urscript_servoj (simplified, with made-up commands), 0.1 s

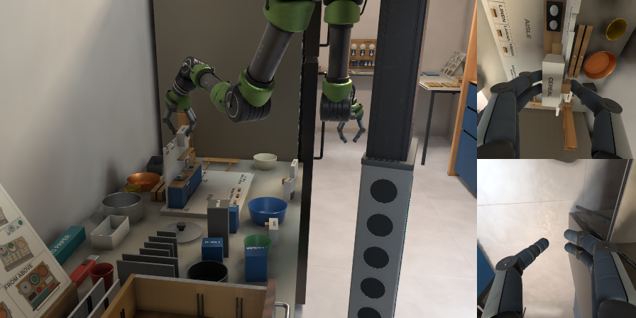R joints 78 1 99 -40 -94 -100, 93 -621 150, 0 0 -100, 96 29 0, 23, tips 0 -21 146, 12 20 147, -12 20 147. L joints -36 29 77 -26 -74 -126, 607 -120 252, 3 -14 -99, 96 26 -1, 34, tips 0 26 145, 12 -25 147, -12 -26 146. Torso joints 838. Base. Camera -190 1126 640, 39 -86 -32, -91 -42 0
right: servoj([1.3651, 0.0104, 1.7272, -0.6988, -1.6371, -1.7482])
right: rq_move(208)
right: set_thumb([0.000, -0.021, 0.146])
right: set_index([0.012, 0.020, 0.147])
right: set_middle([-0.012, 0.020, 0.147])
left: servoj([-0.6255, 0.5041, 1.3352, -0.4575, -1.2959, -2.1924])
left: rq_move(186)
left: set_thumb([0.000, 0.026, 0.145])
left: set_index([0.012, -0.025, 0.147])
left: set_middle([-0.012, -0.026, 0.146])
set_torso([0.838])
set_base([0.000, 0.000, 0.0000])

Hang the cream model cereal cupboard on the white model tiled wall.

right: rq_move(207)
left: servoj([-0.6226, 0.5116, 1.3219, -0.4588, -1.2975, -2.1975])
left: rq_move(216)
left: set_thumb([0.000, 0.009, 0.140])
left: set_index([0.012, -0.011, 0.142])
left: set_middle([-0.012, -0.013, 0.142])
set_base([0.000, 0.000, -0.0001])
